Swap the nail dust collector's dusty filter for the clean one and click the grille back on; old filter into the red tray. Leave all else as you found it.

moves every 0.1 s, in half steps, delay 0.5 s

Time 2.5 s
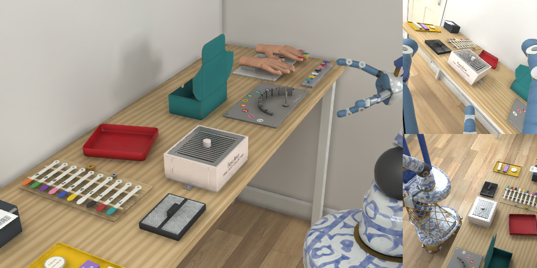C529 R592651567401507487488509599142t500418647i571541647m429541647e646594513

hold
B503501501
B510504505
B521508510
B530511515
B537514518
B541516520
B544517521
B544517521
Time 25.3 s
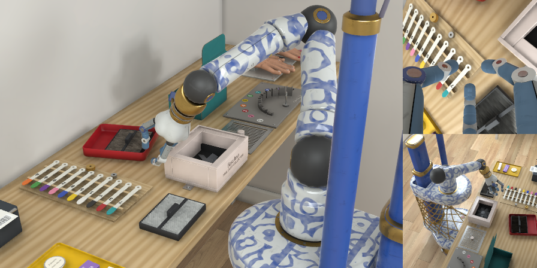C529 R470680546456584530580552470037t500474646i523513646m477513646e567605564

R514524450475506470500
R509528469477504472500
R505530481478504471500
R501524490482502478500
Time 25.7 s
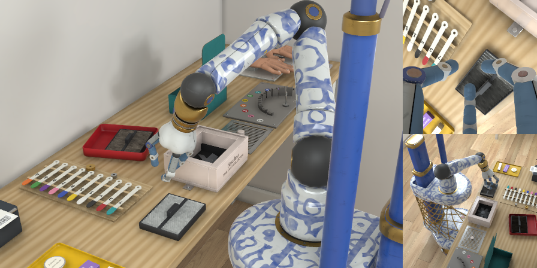C529 R477683528471594521585535461037t500474646i523513646m477513646e558602562

R500516496489502486500
R502508499
R500502500499500498500
hold
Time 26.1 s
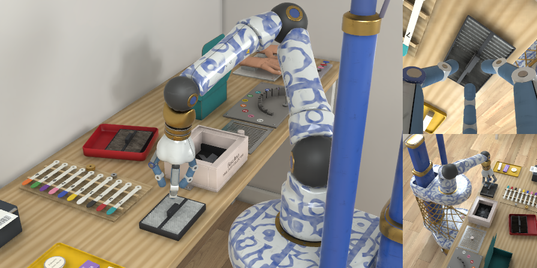C529 R480688520491599507588512455037t500474646i523513646m477513646e550603563

hold
R497512499
R496524498
R498536497e483514507
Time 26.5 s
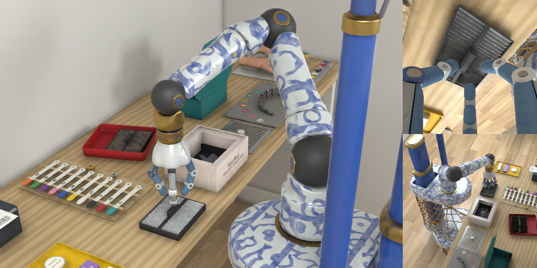C529 R481691518500600500588500453037t500474646i523513646m477513646e544607565

R498540497t500502500i498499500m502499500
R499534498t500505500i496497500m504498500
R500522500
Rt500505500i496497500m504498500
Rt500505500i496498500m504498500
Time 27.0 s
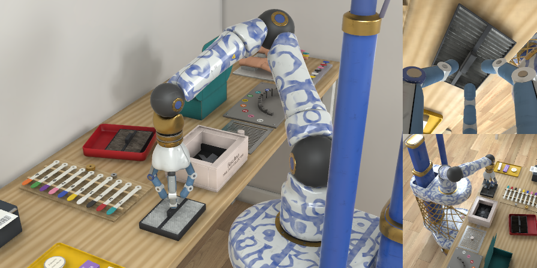C529 R480694518500600500588500453037t500474646i523513646m477513646e542608565

R500500500t500505500i496498500m504498500
Rt500505500i496498500m504498500
Rt500505500i496497500m504498500
Rt500499500i496497500m504497500
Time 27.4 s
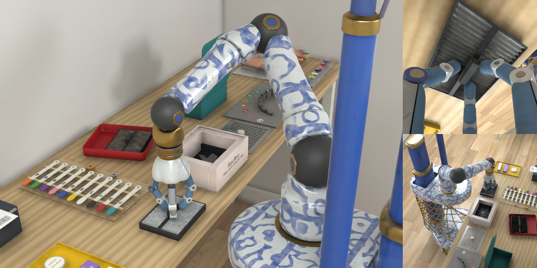C529 R480702518500600500588500453029t500478646i519511646m480511646e539611566

Rt500504498i495497497m504497498
Rt500513493i485491490m514491491
Rt500522488i477486483m522486484
Rt500524486i478485483m523485483
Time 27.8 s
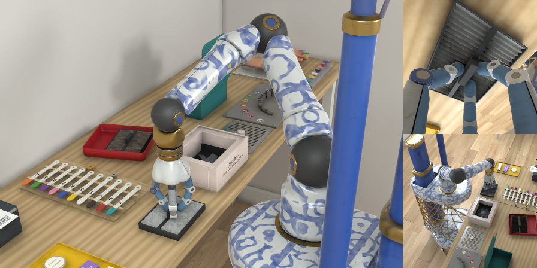C529 R480702518500600500588500453019t500483647i516509647m484510646e539611566

Rt500524486i485485488m516485487
Ri486485489m514485488
Rt500523487i487484489
Rm513484488
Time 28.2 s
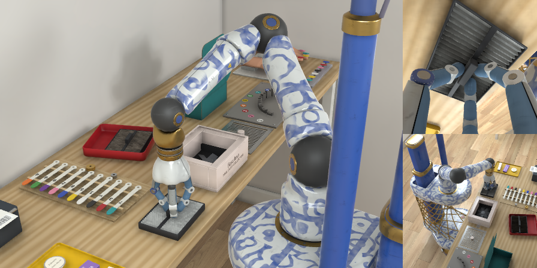C529 R480702518500600500588500453010t500484646i508508644m491508644e539611566

R500496500
R500484500i488483489m513483488
R501468502
R504442511t500523486i489482489m512483488
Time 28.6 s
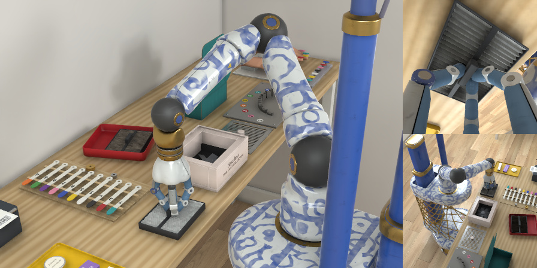C529 R480702518500600500588500453006t500485646i505507643m494507643e539611566

R508420525500502500500e548488502
R519422547
R527434570t500524485i491482489m511483488
R535454586
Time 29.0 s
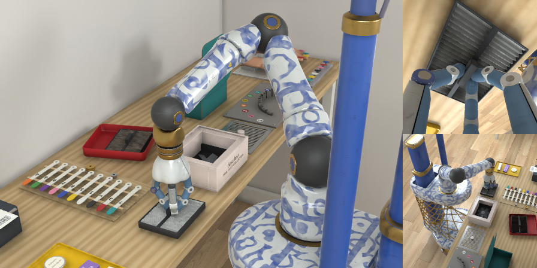C529 R480699518500600500588500453006t500485646i505507643m494507643e541609566

R537472594e577526520
R539486598t500525485i492482490m510483489e571532518
R540494599e566530514
R540500599502502499500e562528510
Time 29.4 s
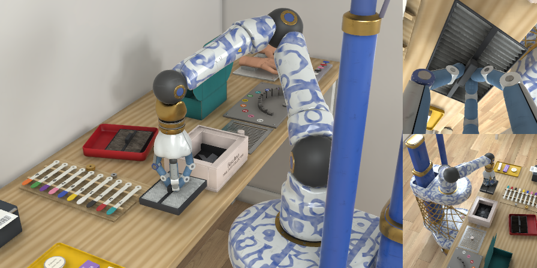C529 R483683526500600500588500452006t500484646i505506643m494506643e555608567

R540504599i493481491m509482490e555528507
R537506594e547528505
R533508587t500525484i494481491m508482490e537526504
R524512565500502500500
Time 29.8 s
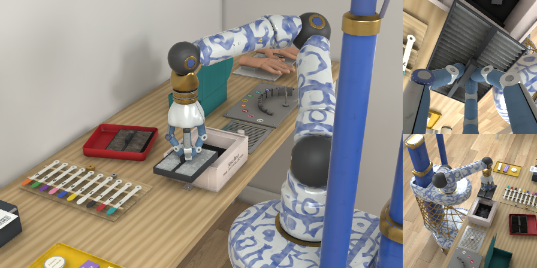C529 R491678546499600499588500452006t500484646i505506643m494506643e571614571

R516514539t500526484i495481491m507482490
R507510517502500499500
hold
R500500500i496481492m506482491
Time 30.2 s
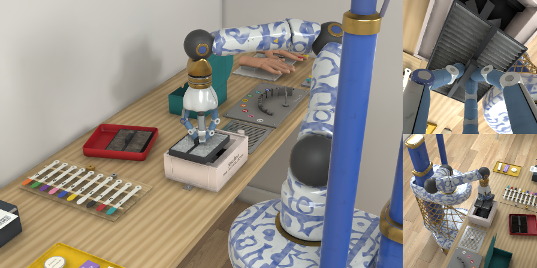C529 R499678565499600500588500452006t500484646i506506643m494506643e580619572

hold
hold
R501498497501500509500
R502498496502502515500
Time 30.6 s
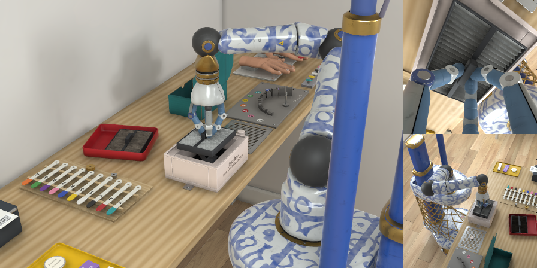C529 R503681575500600499587500451006t500484646i506506643m494506643e584622573

R503504498499502514500
R502512499497500511500t500527483
R505514501
R508510502500500500500
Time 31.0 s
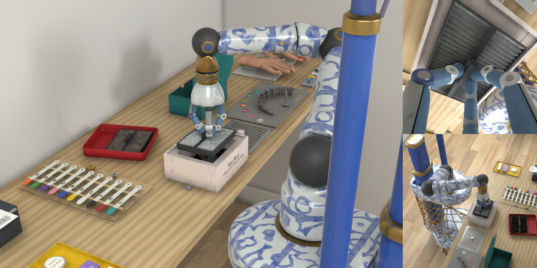C529 R502681575499600500587501451006t500484646i506506643m493506643e584622572

R504510502501500495500
R498512501503500489500
R495516499504500486500
R495520499504500486500
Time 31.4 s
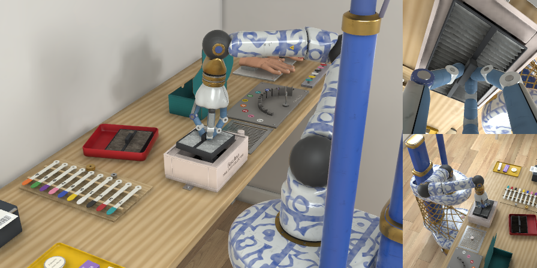C529 R503683575489599499586509450006t500484646i506506643m493506643e591626572

R495526499504500491500t500523487i482487485m518487485
R497530499e490512511
R500524500500500500500
R500518500t500518491i486489489m514489489
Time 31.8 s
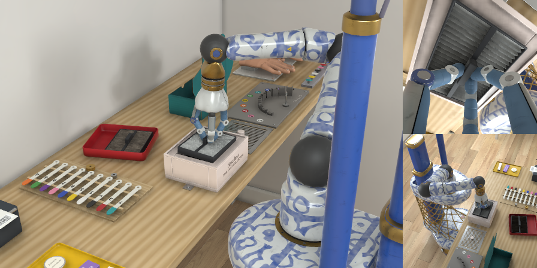C529 R503686575496600501587504451006t500484646i506506643m493506643e587624572

R499510498t500506498i495496497m505496497
R500506500t500499500i501500500m499500500
Rt500499500
Rt500498500i502500500m498500500
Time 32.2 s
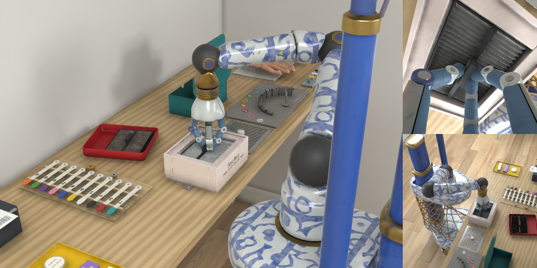C529 R503691574500600502587501451006t500484646i505507643m494507643e584625574

Rt500498500i502501500m498501500
Rt500494500i508503501m493503501
Rt500489500i515506502m486505502
Rt500488500i514505502
